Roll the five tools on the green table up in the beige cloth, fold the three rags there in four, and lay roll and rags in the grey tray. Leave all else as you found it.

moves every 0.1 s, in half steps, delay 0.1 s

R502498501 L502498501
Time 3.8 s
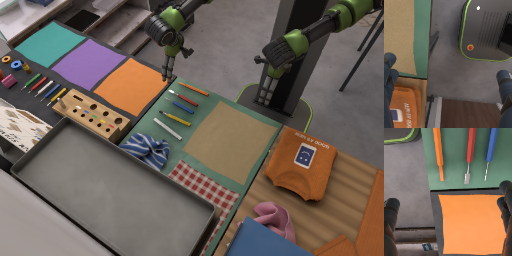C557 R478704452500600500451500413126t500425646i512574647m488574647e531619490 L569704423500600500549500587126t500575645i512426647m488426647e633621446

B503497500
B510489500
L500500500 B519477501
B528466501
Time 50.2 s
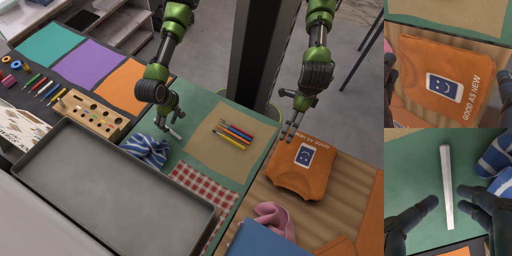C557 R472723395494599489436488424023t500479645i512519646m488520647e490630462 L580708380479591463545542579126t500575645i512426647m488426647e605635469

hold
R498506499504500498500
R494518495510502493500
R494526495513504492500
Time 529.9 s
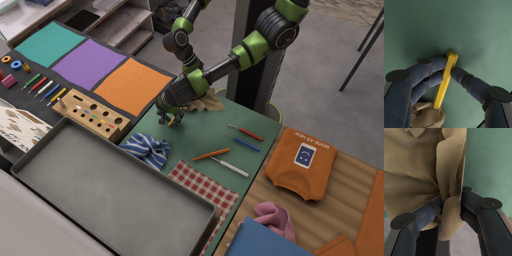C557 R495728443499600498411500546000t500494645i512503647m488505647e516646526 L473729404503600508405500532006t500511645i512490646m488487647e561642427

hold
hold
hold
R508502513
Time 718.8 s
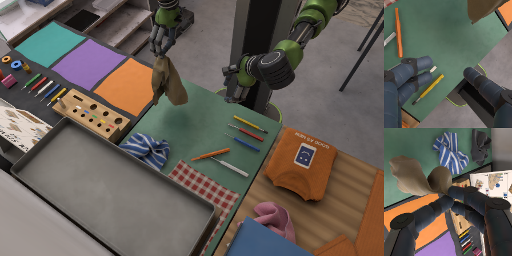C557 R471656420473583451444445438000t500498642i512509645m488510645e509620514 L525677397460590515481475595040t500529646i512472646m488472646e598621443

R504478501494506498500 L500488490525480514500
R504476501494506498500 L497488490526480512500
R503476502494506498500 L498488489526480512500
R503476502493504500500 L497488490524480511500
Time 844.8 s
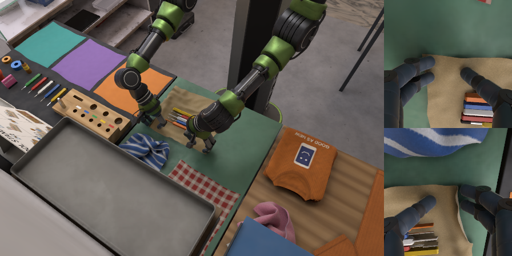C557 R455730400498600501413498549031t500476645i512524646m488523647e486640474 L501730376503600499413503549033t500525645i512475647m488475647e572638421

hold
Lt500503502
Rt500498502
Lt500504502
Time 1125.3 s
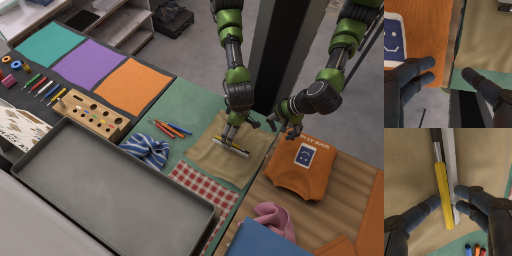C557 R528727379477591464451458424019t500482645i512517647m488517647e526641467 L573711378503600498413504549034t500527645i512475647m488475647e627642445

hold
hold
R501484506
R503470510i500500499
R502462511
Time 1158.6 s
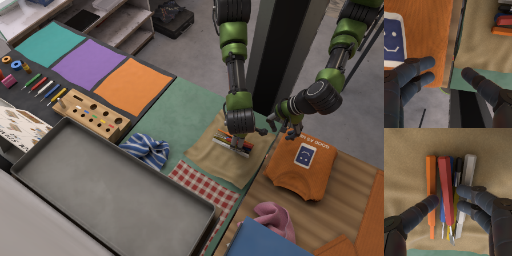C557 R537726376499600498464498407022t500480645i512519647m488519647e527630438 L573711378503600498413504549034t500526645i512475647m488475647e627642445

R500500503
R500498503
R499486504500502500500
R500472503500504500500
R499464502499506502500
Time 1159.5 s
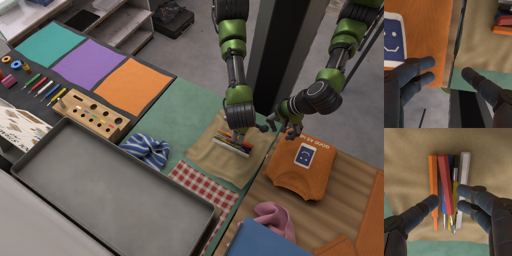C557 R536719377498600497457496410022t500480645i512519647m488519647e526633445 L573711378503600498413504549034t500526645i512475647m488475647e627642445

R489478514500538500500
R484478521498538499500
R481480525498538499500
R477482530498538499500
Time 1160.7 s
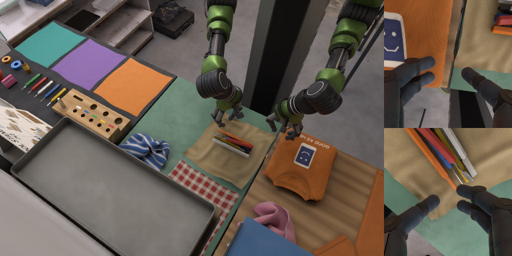C557 R523711394498600497410497457022t500480645i512519647m488519647e522642474 L573711378503600498413504549034t500526645i512475647m488475647e627642445

R486498522500512500500
hold
hold
hold
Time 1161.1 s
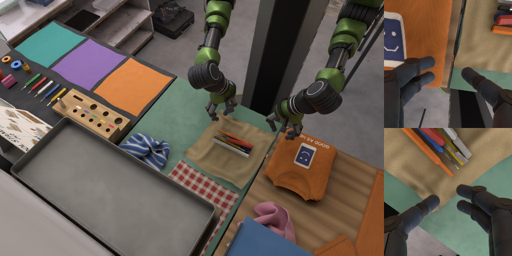C557 R520711397498600497406497465022t500480645i512519647m488519647e522643477 L573711378503600498413504549034t500526645i512475647m488475647e627642445

hold
R504506508500514500500t500496500i500504499m500504500 L496506509t500502501i500498500m500498500
R508512516500528500500t500492500i500508499m500508500 L489512514
R510518523500538500500t500492500 L485518519t500501500
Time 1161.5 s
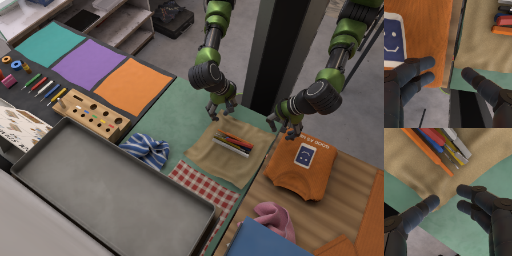C557 R521711398498600497405497468025t500479645i512521647m488520647e522643478 L572711378504600498413504549036t500527646i512474647m488474647e628642445

R512518524500540500500i500505500 L484518518
R512520524501542498500 L484518518
R510520523501542498500 L484518518
R510520523500542500500 L484520518
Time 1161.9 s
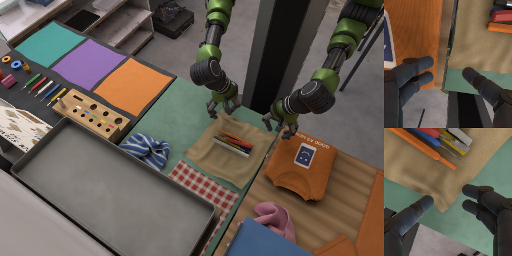C557 R523715402498600499400498492038t500472645i512527646m488527647e524643485 L569715381504600498413504549037t500528645i512473647m488473647e629642445

R510518523500542500500 L485520519
R512518524500540500500 L484518518
R512518524500540500500 L485518519
R512518524500540500500 L484518518
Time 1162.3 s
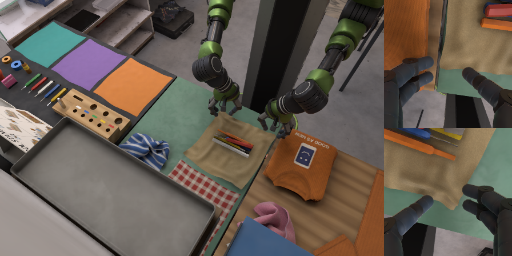C557 R524718405498600500401498517038t500472645i512527646m488527647e525643492 L567718384504600498413504549037t500528645i512473647m488473647e629642445

R512520524500542500500 L484518518
R510520523500542500500 L484518518
R511518521500540500500 L485518519
R508512516500528500500 L490512513
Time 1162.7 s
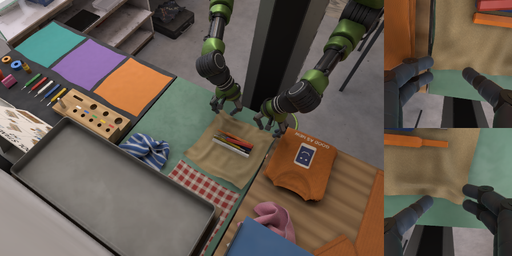C557 R526722409498600501409498541038t500472645i512527646m488527647e526642498 L564722387504600498413504549037t500528645i512473647m488473647e630642444

L496506509
hold
hold
hold
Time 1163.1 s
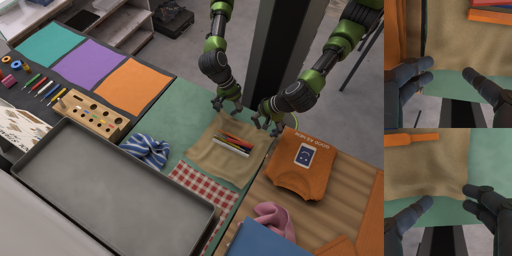C557 R527723410498600501413498549038t500472645i512527646m488527647e526642500 L563723388504600498413504549037t500528645i512473647m488473647e630642444

R501510498 L505510504
R501520496 L508522506
R502528494 L507528508
R502526494 L505526506
R501522496 L503520502
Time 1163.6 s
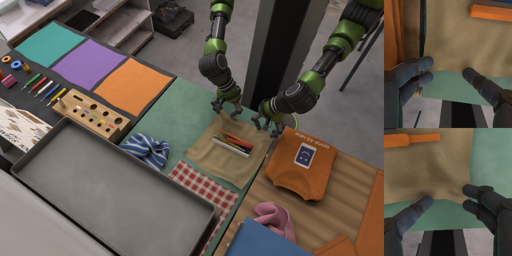C557 R527726410498600501413498549038t500472645i512527646m488527647e526642498 L564726389504600498413504549037t500528645i512473647m488473647e630642444

R501518498 L503518502
R500514503 L502514501
R500510503 L500512503
hold
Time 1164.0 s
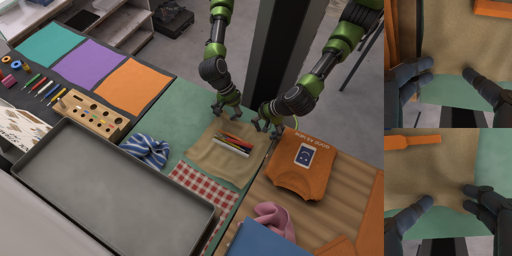C557 R527729409498600501413498549038t500472645i512527646m488527647e526642497 L564729389503600498413504549037t500527645i512473647m488473647e629642443

L502506501t500501501
Lt500502501
hold
R500504503 Lt500503501
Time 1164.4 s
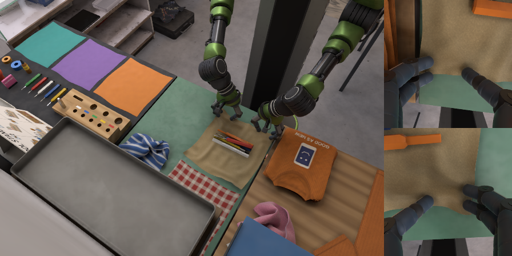C557 R527729409498600501413498549037t500472645i512527646m488527647e526642497 L564729389503600498413503549036t500527645i512473647m488473647e629642443

Rt500503501i500496500m500496500 Lt500498501i500504500m500505500
Rt500504500m500495500 Lt500497501i500505500m500506500
R502504501i500496500m500495500 L500506503t500496501i500505500
Rt500505500i500496500m500495500 L500506503t500495500i500505500m500506500
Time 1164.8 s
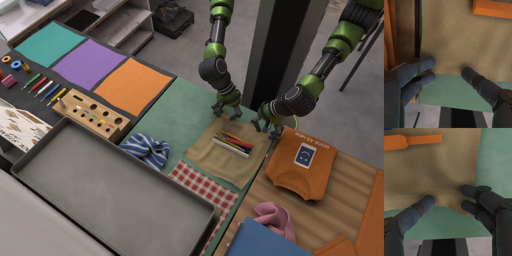C557 R527729409499600501413498549032t500475645i512524646m488523647e526642497 L564729389503600498413503549032t500526645i512477647m488477647e629642443

R503504500i500496500m500495500 L500506503t500495500i500505500m500506500
Rt500504500i500496500m500495500 Lt500495500i500505500m500506500
R504504501t500504500i500496500m500495500 L500506503t500495500i500505500m500506500
Ri500496500m500495500 Lt500495500i500505500m500506500
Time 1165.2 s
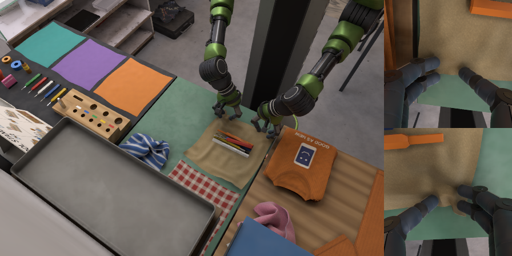C557 R528730409498600501413498549022t500480645i512519646m488517647e525642496 L563729390503600498413503549021t500522645i512483647m488484647e629642443

Rt500503501i500496500m500495500 L500506503t500495500i500505500m500506500
R502504501t500503501i500496500m500495500 L500506503t500495500i500505500m500506500
R503504500t500504500i500496500m500495500 Lt500495500i500505500m500506500
Rt500505500i500496500m500495500 L500506503t500495500i500505500m500506500
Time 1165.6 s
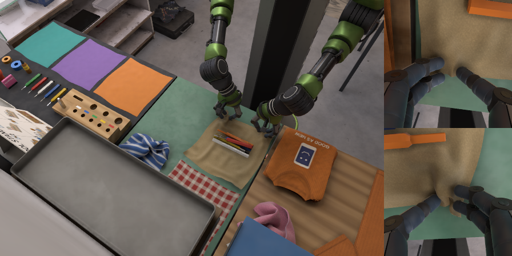C557 R528729408498600501413498549015t500482645i512515646m488513647e525642496 L562729390503600498413503549013t500519646i512487647m488490647e629642443

R502504501t500505500i500495500m500495500 Lt500495500i500505500m500506500
R502504501i500495500m500495500 L500506503t500494500i500506500m500506500
R502504501t500499500i500495500m500495500 Lt500494500i500506500m500506500
R502506501i500495500m500495500 L500508503t500494499i500506499m500504499
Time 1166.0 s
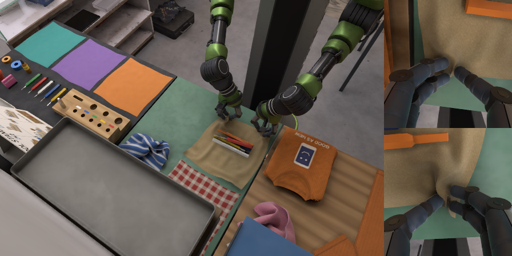C557 R529729408499600501413498549005t500486646i512510647m488506647e525642496 L562729390503600498413503549003t500516646i512494647m488498647e629642443

R502506501i500495500m500494500 Lt500493499i500506499
Ri500495500m500495500 Lt500493499
R502504501i500495500 Lt500498500i500501500
Ri500495500 Lt500493497i500504498m500506498
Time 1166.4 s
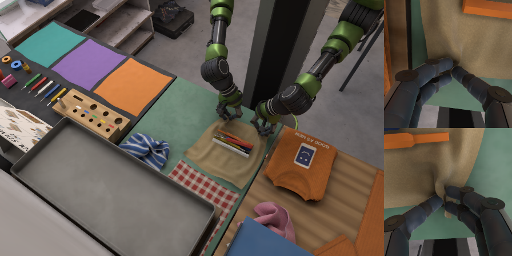C557 R529729408498600501413498549001t500484645i512505647m488501647e525642496 L561729390503600498413503549000t500513646i512498647m488498647e629642442

Rt500502500i500498499m500498499 Lt500488494i500509495m500510495
Rt500508497i500495497m500494497 Lt500483492i500512494m500513493
Rt500514495i500491495m500489495 Lt500484493
Rt500515494i500489495m500488494
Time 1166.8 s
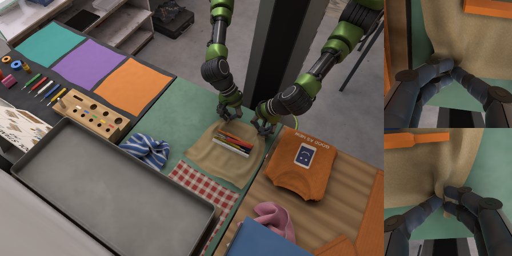C557 R529730408498600501413498549000t500485645i512503646m488500646e525643496 L561729390503600498413503549000t500512645i512499646m488501646e629642442

Lm500511495
Ri500490495
L504504501
R497498500503500500500 L504500498502500497500
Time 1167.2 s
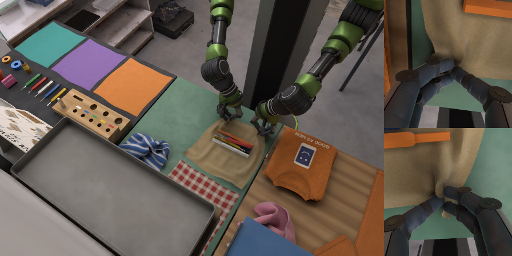C557 R529730408498600501413498549000t500485645i512503646m488500646e525642496 L562729390503600498413503549000t500512645i512499646m488501646e629642442

R497492498504500498500 L502494497504500495500
R495486496507500498500 L502488494505500496500
R495482496507500498500 L499482494505500496500
R495482496507500498500 L499482494505500496500
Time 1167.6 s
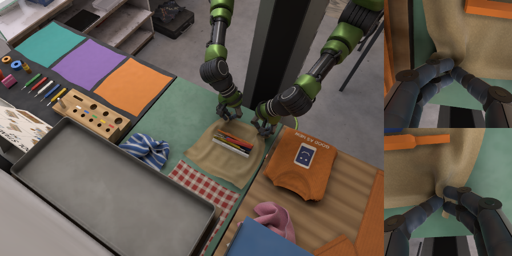C557 R528728407500600504413498549000t500485645i512503646m488500646e525643494 L562728389505600501413504549000t500512645i512499646m488501646e628642441

R496484499507500498500 L499482494506500495500
R495484496505500496500 L499482494506500495500
R497484498505500496500 L499482494506500495500
R497488498504500498500
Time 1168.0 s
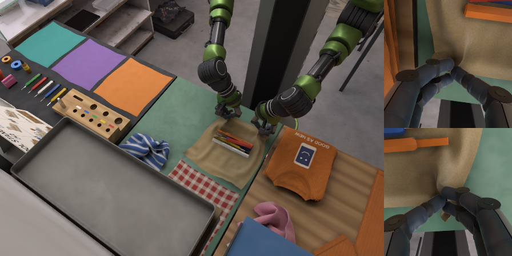C557 R528725407502600507413498549000t500488644i512500645m488498646e525643492 L561725389507600505413504549000t500512645i512499646m488501646e626643439

L501494498
hold
R500498503
hold
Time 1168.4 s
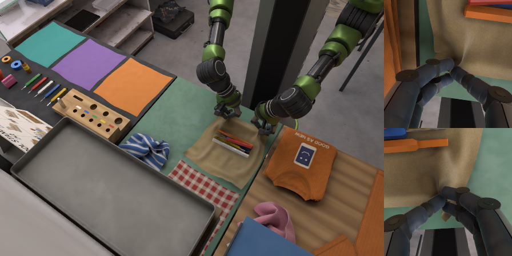C557 R528724406502600509413498549000t500488644i512500645m488499646e525643492 L561724388508600506413504549000t500512645i512499646m488501646e626643439

R499498502501500498500 L502498501
R495494496508500496500 L498494493507500498500
R493488490513500492500 L492488487515500494500
R489486484517500490500 L489486479520500490500
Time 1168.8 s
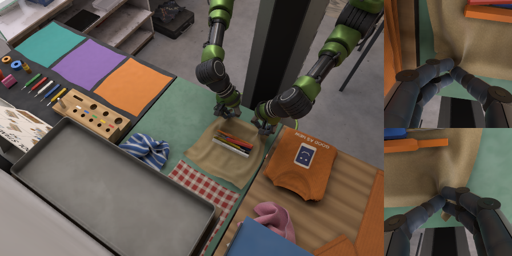C557 R527723406504599512413498549000t500488644i512500645m488499646e524643489 L561723387509599509413503549000t500512645i512499646m488501646e624643437

R487484480518500489500 L488484476521500489500
R486484479518500489500 L488484476518500489500
R487482480520500490500 L489482479517500490500
R487482480519500492500 L489482479517500490500
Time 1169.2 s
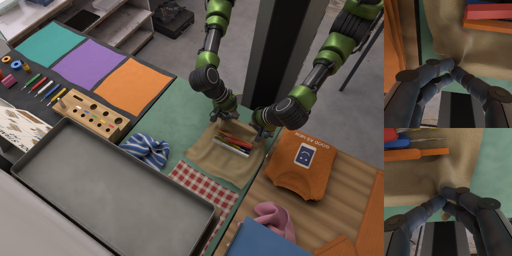C557 R525721402511597523413499549000t500488644i512500645m488499646e522643479 L559721384515597520413503549000t500512645i512499646m488501646e617643429

R487482480517500490500 L490482480517500490500
R486486479517500490500 L489486479517500490500
R486488479517500490500 L489488479516500489500
R485492476516500492500 L487492475516500489500
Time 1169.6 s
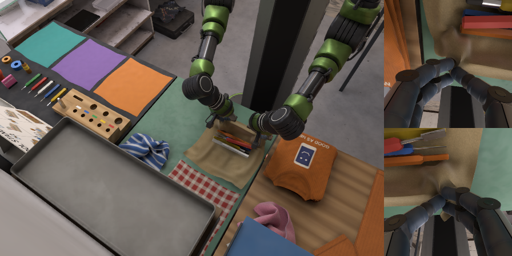C557 R523718399517593533413498549000t500488644i512500645m488499646e519641469 L557718380520593530413503550000t500512645i512499646m488501646e611642420

R485494476514498491500 L488492473514500491500
R484496475513498492500 L488494473513500492500
R484496475513500492500 L488496473513500492500
R484496475515500494500 L486498472513500492500
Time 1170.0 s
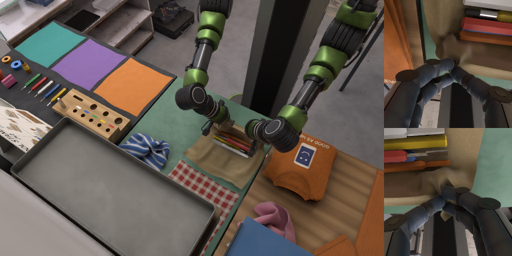C557 R520717394521589541412499548000t500488644i512500645m488499646e516639459 L554718376525589538413503550000t500512645i512499646m488501646e605639411

R484498475513500492500 L488498473513500492500
R484500478512500494500 L487498475510500493500
R484502478508500496500 L488500476509500494500
R486504479507500498500 L490504477506500495500
